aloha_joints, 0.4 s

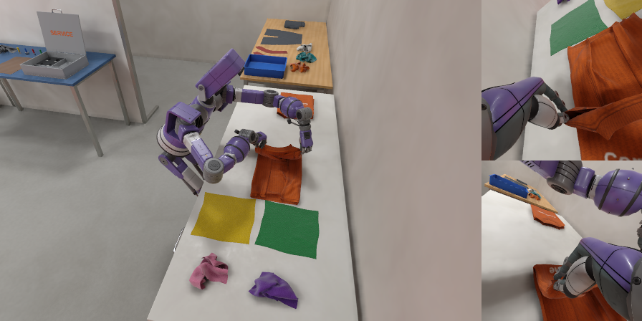R joints 104 38 -81 126 -112 47 -155, 389 72 928, -6 27 -96, 38 90 23, 0, tips 15 35 124, 21 49 125, 3 48 126, -13 47 122. L joints 113 29 -75 68 82 -75 -20, 642 133 928, -6 26 -96, -57 78 25, 0, tips 19 -47 123, 22 -60 125, 2 -47 125, -13 -49 122. Torso joints 372. Base. Camera 816 -1187 1956, -30 69 -66, 91 41 2
[1.980, 0.509, -1.304, 1.181, 1.423, -1.314, -0.345, 0.00, 0.019, -0.047, 0.123, 0.022, -0.060, 0.125, 0.002, -0.047, 0.125, -0.013, -0.049, 0.122, 1.807, 0.668, -1.409, 2.204, -1.949, 0.814, -2.712, 0.00, 0.015, 0.035, 0.124, 0.021, 0.049, 0.125, 0.003, 0.048, 0.126, -0.013, 0.047, 0.122, 0.372, 0.000, 0.000, 0.000]

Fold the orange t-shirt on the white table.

[1.980, 0.509, -1.304, 1.181, 1.423, -1.314, -0.345, 0.01, 0.020, -0.079, 0.104, 0.020, -0.041, 0.117, 0.006, -0.036, 0.119, -0.013, -0.049, 0.122, 1.807, 0.667, -1.409, 2.204, -1.949, 0.815, -2.711, 0.00, 0.020, 0.070, 0.107, 0.018, 0.027, 0.114, 0.005, 0.036, 0.119, -0.013, 0.047, 0.122, 0.372, 0.010, -0.044, 0.000]
